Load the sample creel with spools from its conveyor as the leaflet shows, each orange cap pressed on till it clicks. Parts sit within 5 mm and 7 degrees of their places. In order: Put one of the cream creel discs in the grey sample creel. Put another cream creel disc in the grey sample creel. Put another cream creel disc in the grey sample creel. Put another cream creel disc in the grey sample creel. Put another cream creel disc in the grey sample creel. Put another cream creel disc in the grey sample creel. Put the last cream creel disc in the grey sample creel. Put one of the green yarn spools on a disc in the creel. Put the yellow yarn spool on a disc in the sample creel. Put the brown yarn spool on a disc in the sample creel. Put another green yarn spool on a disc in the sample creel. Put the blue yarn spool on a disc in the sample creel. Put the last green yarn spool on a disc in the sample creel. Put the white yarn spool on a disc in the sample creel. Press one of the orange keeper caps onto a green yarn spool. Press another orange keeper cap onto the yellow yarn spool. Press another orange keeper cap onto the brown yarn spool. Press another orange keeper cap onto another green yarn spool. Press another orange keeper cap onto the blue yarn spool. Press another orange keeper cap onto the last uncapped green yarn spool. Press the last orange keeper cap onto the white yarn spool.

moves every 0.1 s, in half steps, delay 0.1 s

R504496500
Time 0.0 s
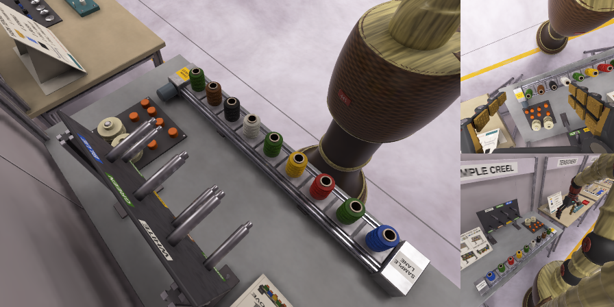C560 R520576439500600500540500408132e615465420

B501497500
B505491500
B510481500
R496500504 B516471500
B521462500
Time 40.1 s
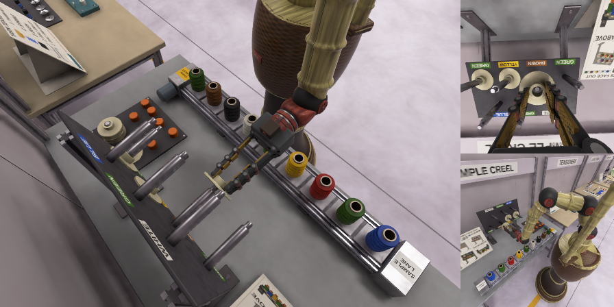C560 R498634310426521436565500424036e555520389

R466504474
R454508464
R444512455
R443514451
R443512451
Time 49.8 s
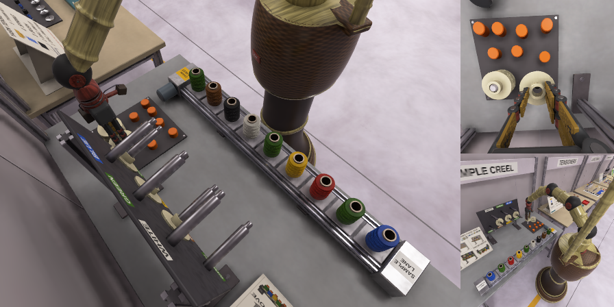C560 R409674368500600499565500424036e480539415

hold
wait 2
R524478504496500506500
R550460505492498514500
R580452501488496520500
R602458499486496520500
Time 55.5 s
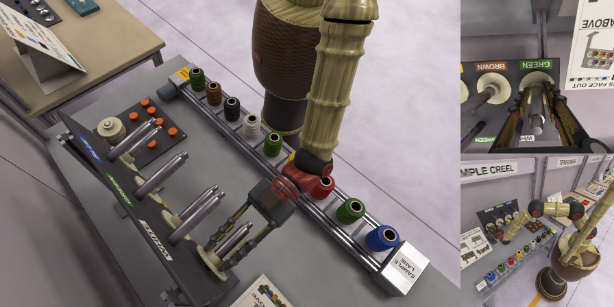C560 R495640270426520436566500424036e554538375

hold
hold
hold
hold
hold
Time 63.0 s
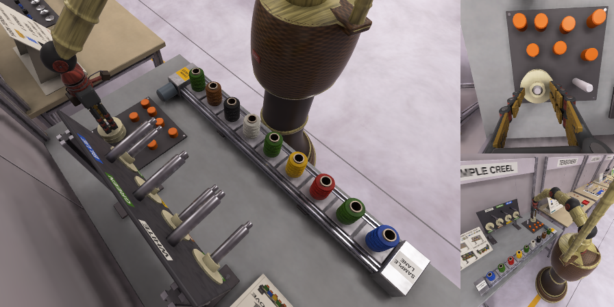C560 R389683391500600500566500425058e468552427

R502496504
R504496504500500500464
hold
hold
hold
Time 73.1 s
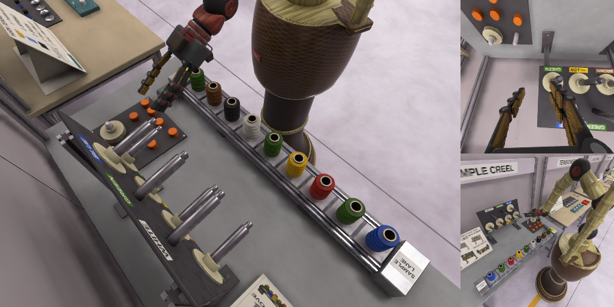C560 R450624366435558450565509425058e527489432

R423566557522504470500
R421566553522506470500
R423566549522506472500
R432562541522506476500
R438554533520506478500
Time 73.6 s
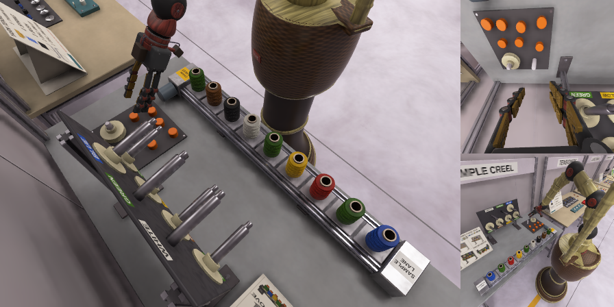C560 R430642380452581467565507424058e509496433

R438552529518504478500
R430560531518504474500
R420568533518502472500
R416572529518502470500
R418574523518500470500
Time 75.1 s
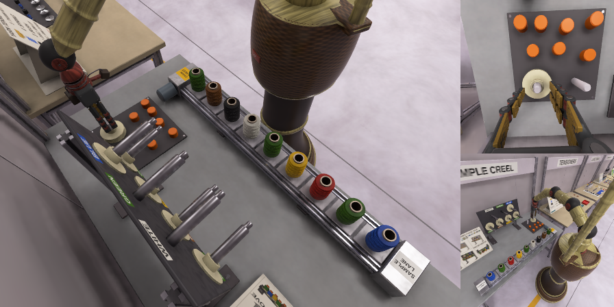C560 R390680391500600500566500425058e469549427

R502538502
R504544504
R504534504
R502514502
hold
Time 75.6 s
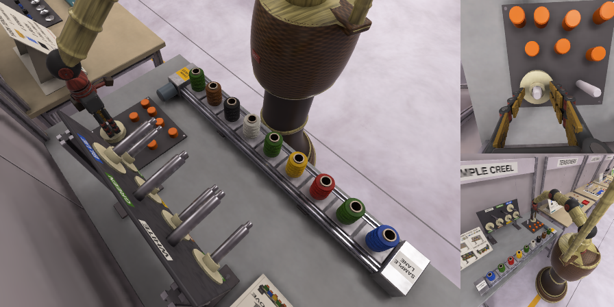C560 R390688391500600500566500425058e468556426

hold
R502496504498500500464
hold
hold
hold
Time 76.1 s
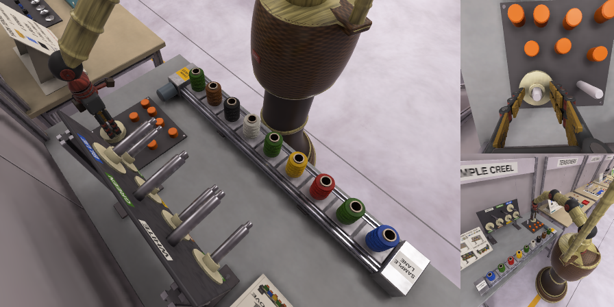C560 R390689391500600499566499425058e468556427

hold
hold
hold
hold
R502492502
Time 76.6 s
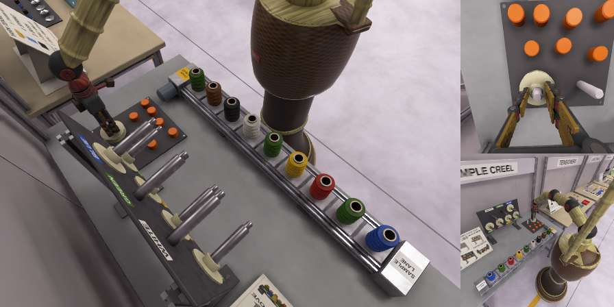C560 R390689391500600499566499425036e468556427

R502478502
R502458502
R500440504
R502434504
R502440504
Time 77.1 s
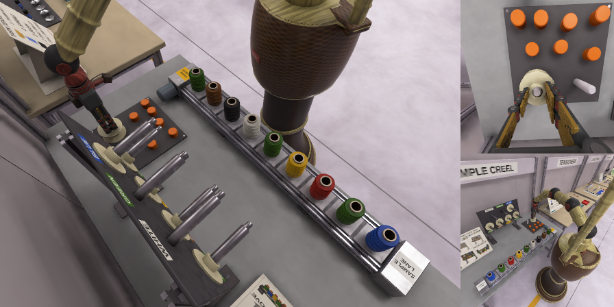C560 R390683391500600499566500425036e469551427

R502454502
R502476502
hold
R502496504
hold
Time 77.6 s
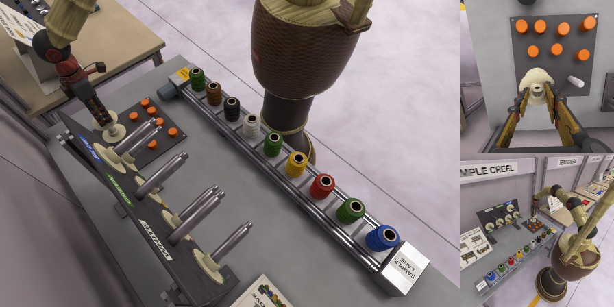C560 R390674391500600499566499425036e470545428

hold
hold
R522472500498502508500
R546448496494502516500
R572428491488502524500
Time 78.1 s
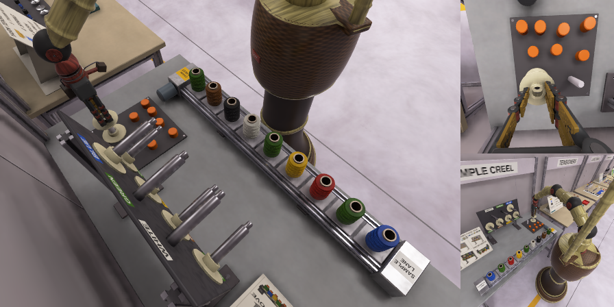C560 R391673391499600499566500424036e471542428

R590428489486500524500
R598434487486498524500
R598436483486498524500
R598440479484498524500
R598440477484496522500
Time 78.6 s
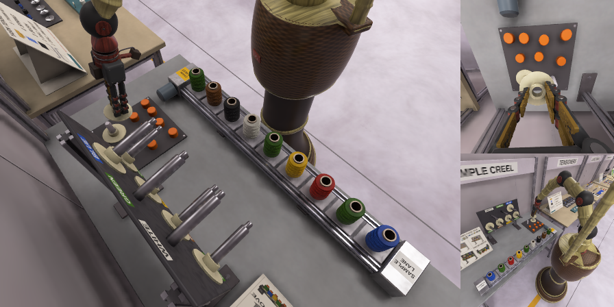C560 R412656387476596487565506424036e491511430

R600440475482494522500
R600440471482492522500
R600440469480492522500
R600442463478492522500
R600442455478492522500
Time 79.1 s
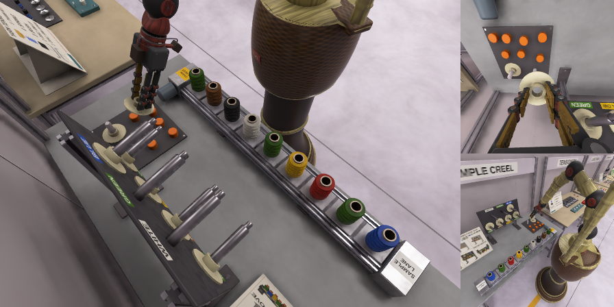C560 R437641380458586471567508426036e513494434

R599444451480492524500
R595444447482494524500
R591444445482494524500
R587444441482496524500
R585444437480496524500
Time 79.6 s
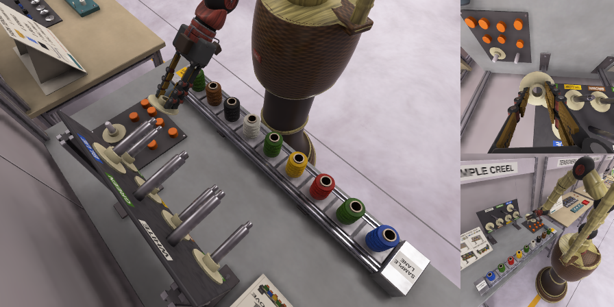C560 R462627368443569455569510428036e533486434

R581446429478496524500
R575448423476496524500
R567450413474498522500
R561452407472498520500
R549454399470500518500
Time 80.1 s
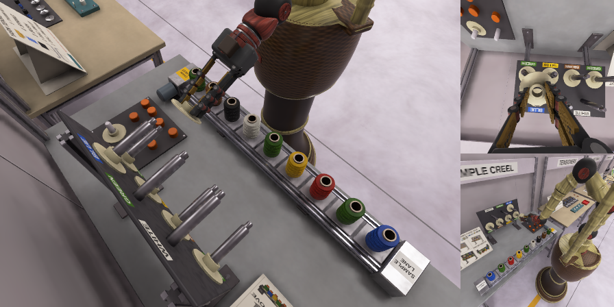C560 R482614349432546443568510427036e546487427

R539460396470500516500
R525468408474502512500
R515474428478502510500
R506482460486500506500
R504490488
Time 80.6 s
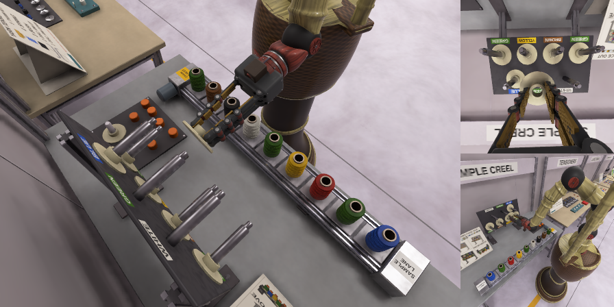C560 R490606325426523436566502424036e552495414

Re496502478
hold
hold
hold
hold
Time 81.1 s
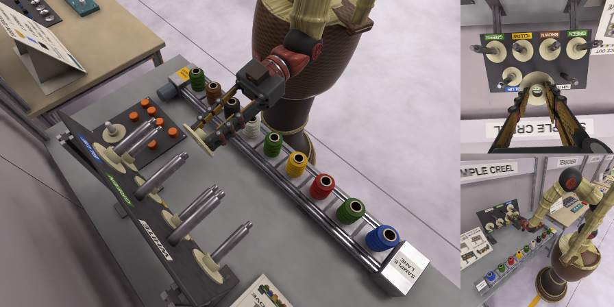C560 R491605323426520435566500425036e552496412

R486500490
R470502476
R464506472
R468504474
R474504480
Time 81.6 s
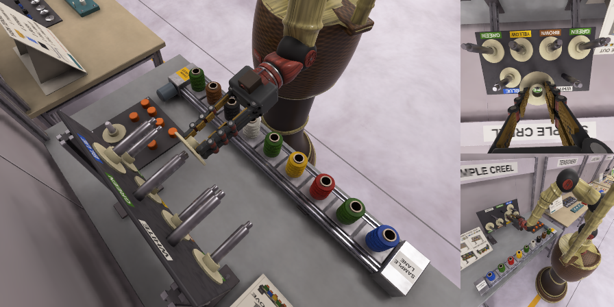C560 R486607319426521436566500425036e550498409

R474502480
R466504474
R456506466
R446512457
R443512451
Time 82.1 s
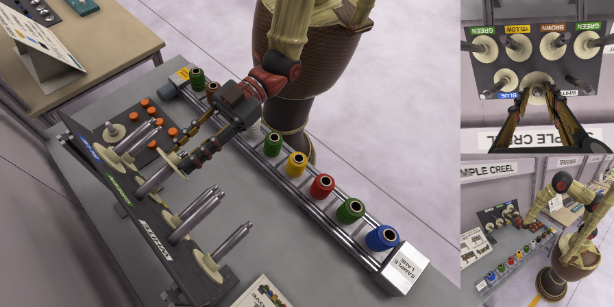C560 R477609311426521436566500425036e544503404

R441512451
R446510455
R460506470
R476500482498500500516
R492498496
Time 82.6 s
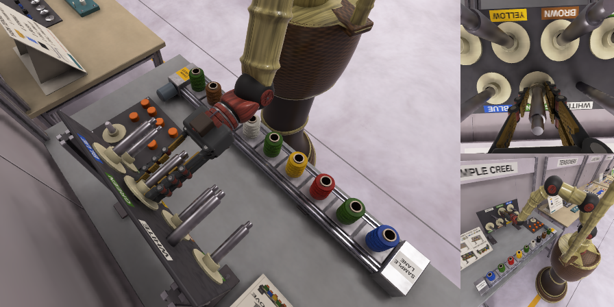C560 R463613299426521436566500425036e537511398

hold
R500496502
hold
hold
hold
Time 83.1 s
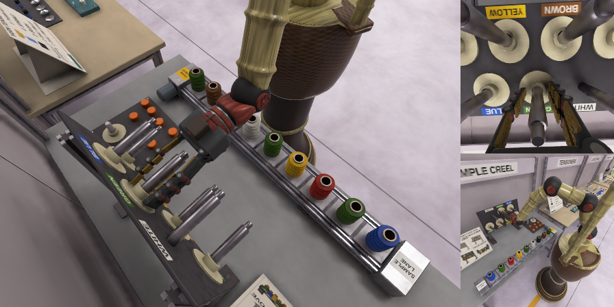C560 R462613298426520436566500425052e536512397

hold
hold
hold
R524490522
R548484545
R571476565
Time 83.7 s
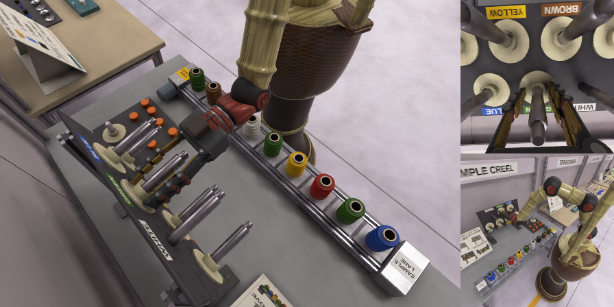C560 R463613298426520436566500425052e536511398

R583470573
R587470575
R579478577502500500506
R551496585510500496500
R517514594520498492500
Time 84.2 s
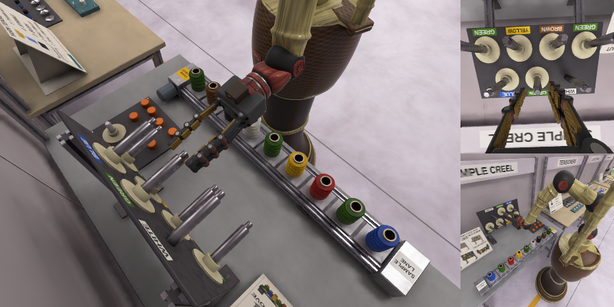C560 R482607316427521435566500425052e547500408

R485530600524498488500
R463542600526498486500
R453548598526500484500
R449548591526500482500
R447550587524502482500
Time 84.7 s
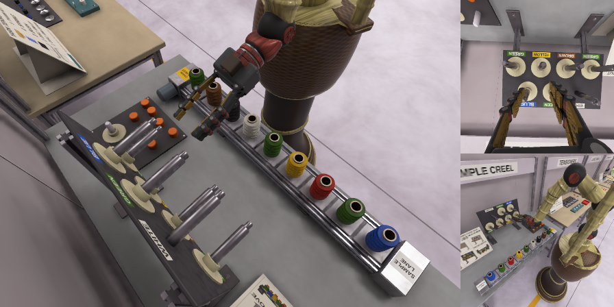C560 R479616340431540440568508427058e544492420

R443550585524502480500
R441552585522504480500
R439552583520504478500
R439554579518504476500
R435552575518504476500
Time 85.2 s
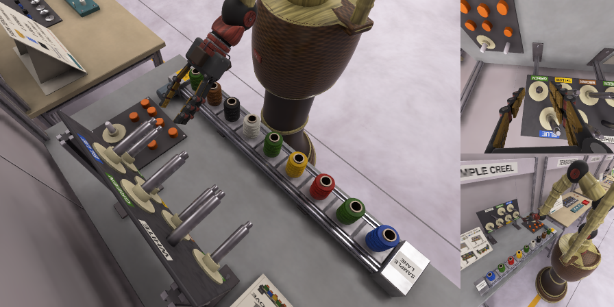C560 R464630360439562451569511428058e532491428

R431554573518506476500
R429556569516506476500
R429556565516508476500
R427558563518510478500
R423556559518510480500
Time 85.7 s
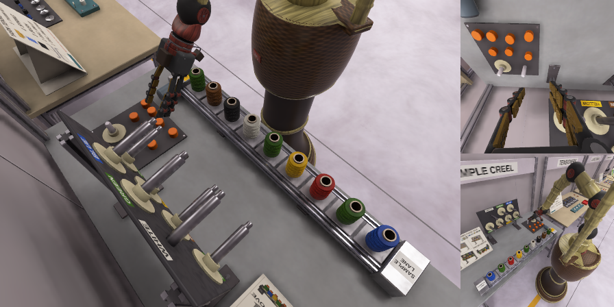C560 R446645378453581464568507427058e516496432

R421558555518510480500
R417558549518508478500
R416560543518508478500
R412558537516506476500
R410558531514504476500
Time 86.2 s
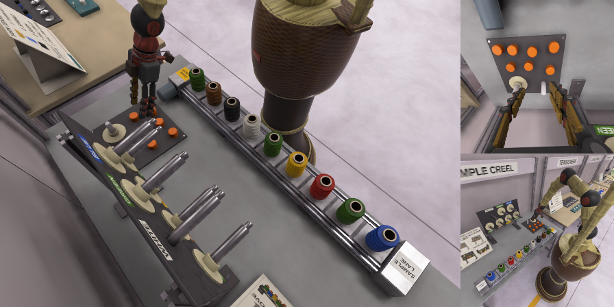C560 R425661390468593482564507423058e497508431

R410558521514502478500
R412560511514500478500
R414556499512500478500
R416552491510498480500
R428542487510496482500
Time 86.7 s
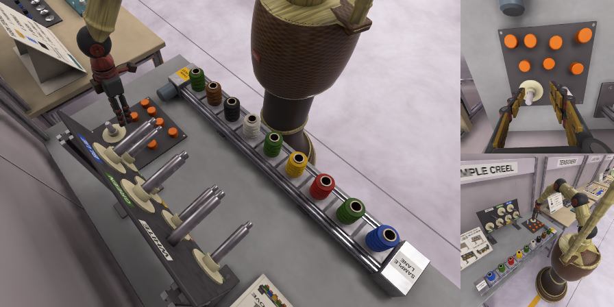C560 R402677394489599494564502423058e477533429

R444532487508496486500
R468516492
R488504498500500500500
hold
hold
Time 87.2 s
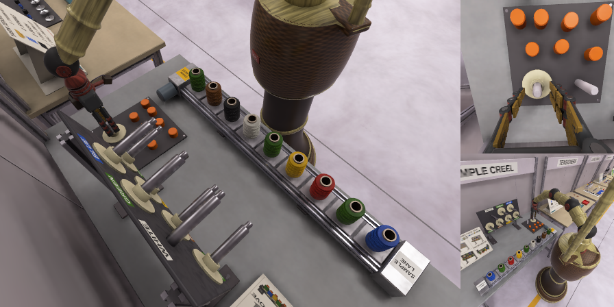C560 R389686391501600500566500424058e468554427

R502498502
hold
hold
R502498502
R502498502
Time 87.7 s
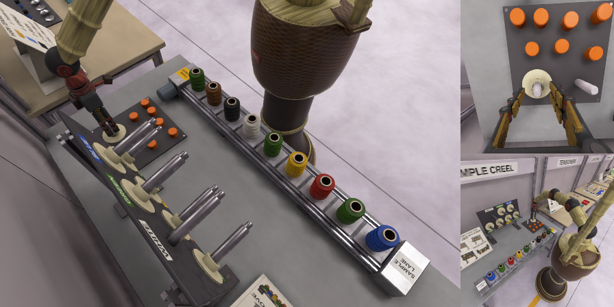C560 R389686391500600500565500424058e468554427

hold
hold
hold
R502516502
R502536502
R504546504
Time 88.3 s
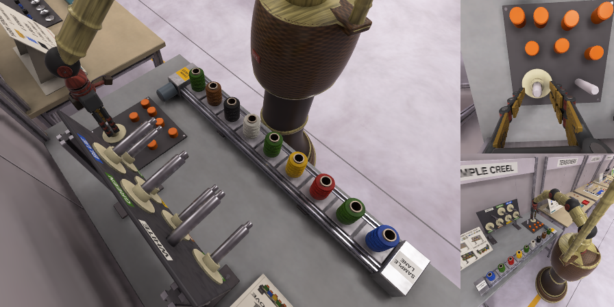C560 R389687390500600500565500424058e468555426

R502534504
R502516504
hold
hold
R502496502500500500464
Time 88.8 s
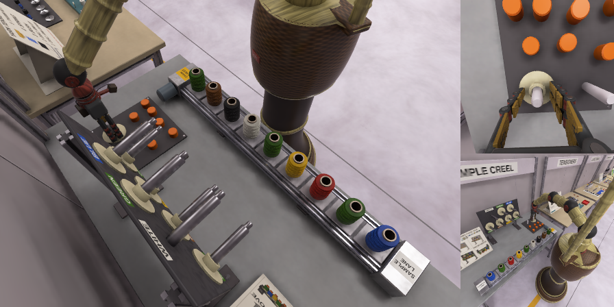C560 R389695391500600500565500424058e467561426

R502498502
hold
hold
hold
hold
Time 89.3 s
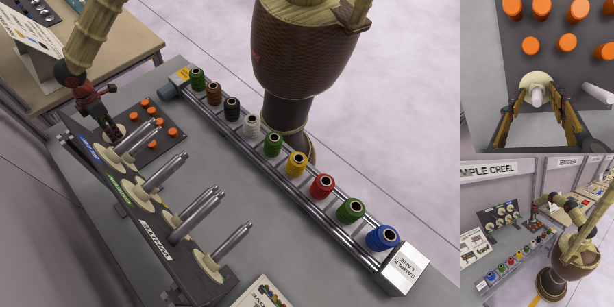C560 R389695390500600500565500424051e467562426

hold
hold
hold
hold
R502492502
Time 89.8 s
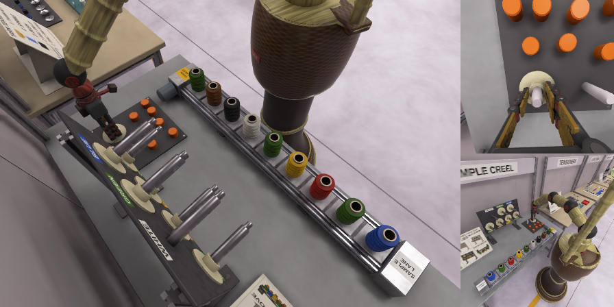C560 R389695391500600500565500424036e467562426

R502470502
R502444504
R500420504
R504416504
R502424502
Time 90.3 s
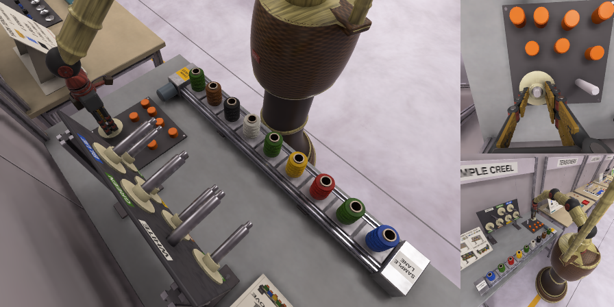C560 R389684391499600500566500424036e468554427

R502440502
R502464504
hold
hold
hold
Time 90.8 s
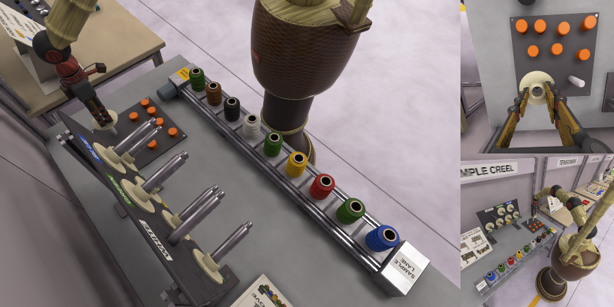C560 R390674391500600500565500424036e470545427

hold
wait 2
R504494504
R504492504
hold
hold
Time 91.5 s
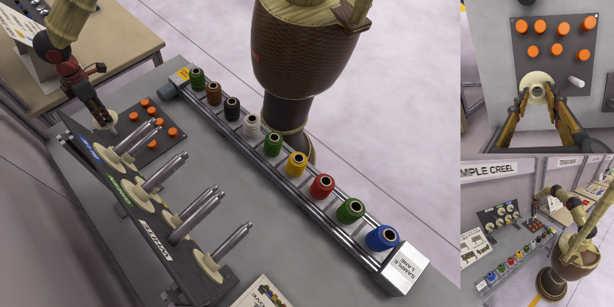C560 R390674391500600500565500424036e470545428

hold
R508466502496502506500
R516436502494502512500
R534408500492504518500
R556410501492502518500
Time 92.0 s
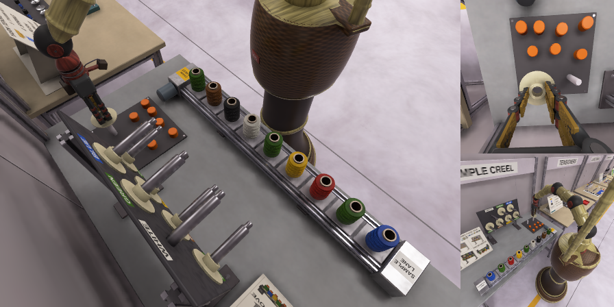C560 R391668391495600498565501424036e473536429

R574416493490502520500
R584426489488500520500
R592436485488498520500
R596442481488496518500
R600450475486494518500
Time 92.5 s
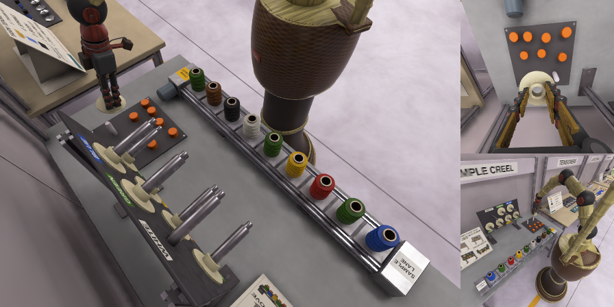C560 R409648388477596488563506423036e493508432

R600454471486494518500
R600458467486492518500
R600460463484492516500
R600464457484490516500
R599464451482488516500
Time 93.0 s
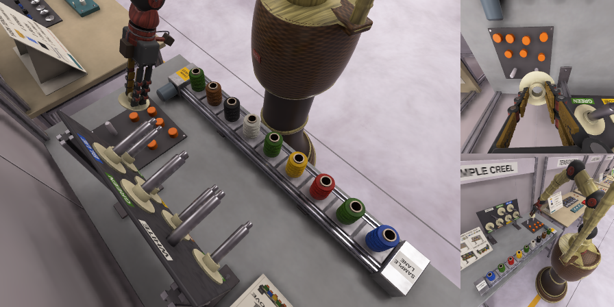C560 R434637380462589474567507426036e514492435

R599464445482486516500
R599464437480486516500
R595466435482488516500
R591468433484490518500
R587466431486494520500
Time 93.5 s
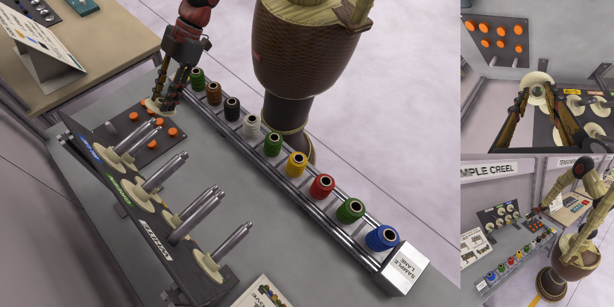C560 R459629366453577457573506432036e530486435

R585466429486496522500
R581466425484496522500
R577466423482496520500
R573466421482498520500
R571464419480500520500
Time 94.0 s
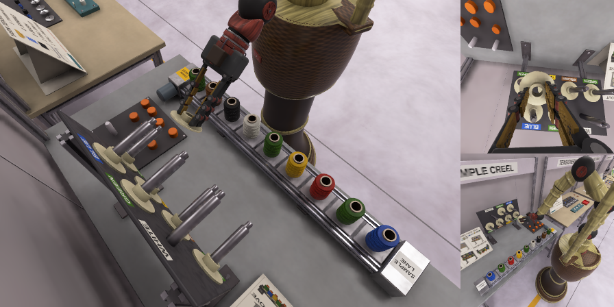C560 R480621347442561446573511433036e543486427

R569466417478502518500
R565464413478502516500
R561464411478502516500
R559464409476504514500
R557464409474504512500
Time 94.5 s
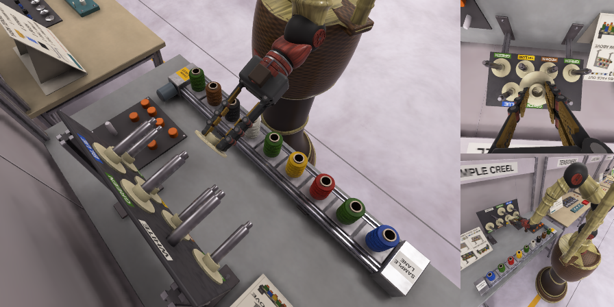C560 R497613325432541439570510429036e554491415

R553464409474506512500
R543468422478506510500
R533474440482504508500
R518482468488502504500
R506488492
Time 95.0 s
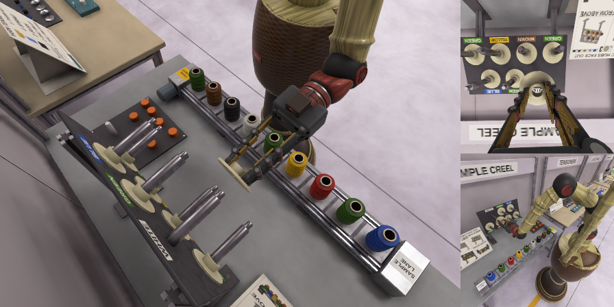C560 R509606303426522437565502424036e563500402

hold
hold
hold
R502498500
Re496494474
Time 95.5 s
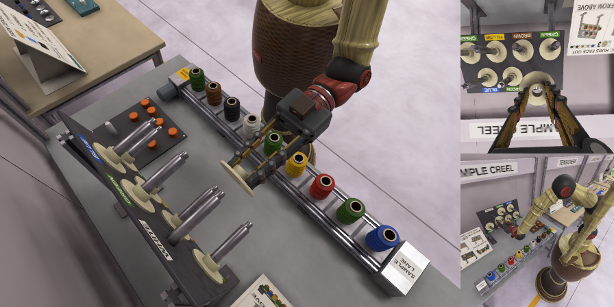C560 R509605302426521436565500424036e564501401

R500498500
hold
R500496502
hold
hold
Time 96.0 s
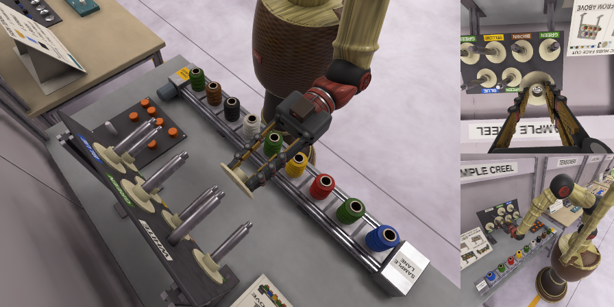C560 R509606301426521436565500424036e563501399

hold
R484498490
R468502478
R462504472
R468506476
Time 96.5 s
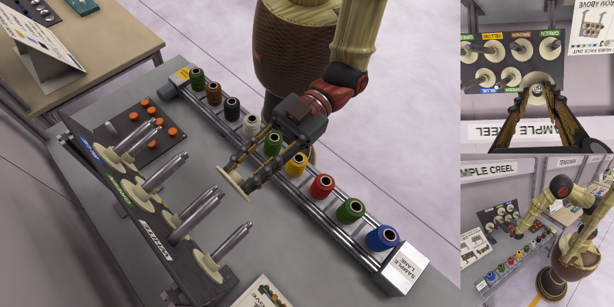C560 R506606299426520436565500424036e562502398

R474502480
R474502482
R468504474
R456508466
R446512455
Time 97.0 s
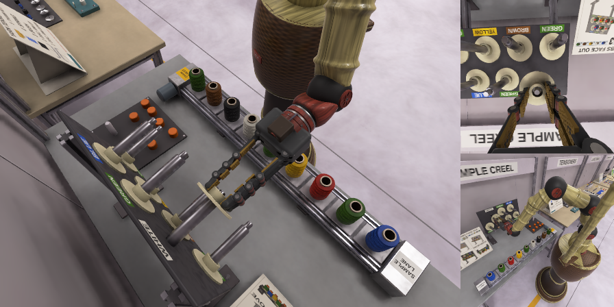C560 R498608292426520436565500424036e557506394

R441514451
R441514451
R446510455
R460504468
R476502482500498500516
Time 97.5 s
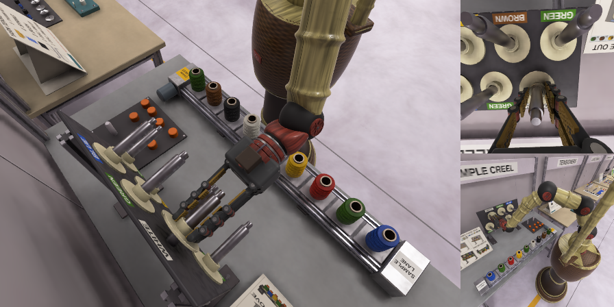C560 R483612279425521437565500424036e549515387

hold
R500494502
hold
hold
hold
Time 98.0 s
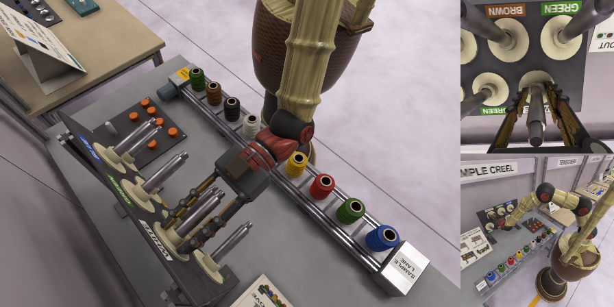C560 R480613276426521436565500424046e547517386

hold
hold
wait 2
R502494506
hold
R500494506
